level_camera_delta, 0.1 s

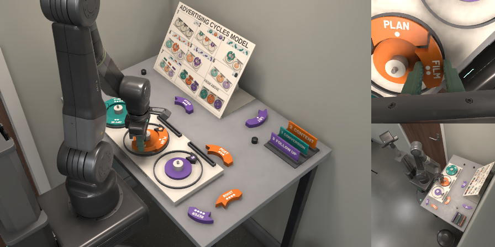R -147 977 954, 0 100 0, -12 0 -99, 30. Base. Camera 1040, 0 68 73, 100 0 0

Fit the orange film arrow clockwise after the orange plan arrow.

R500508499500500500470 B500500500
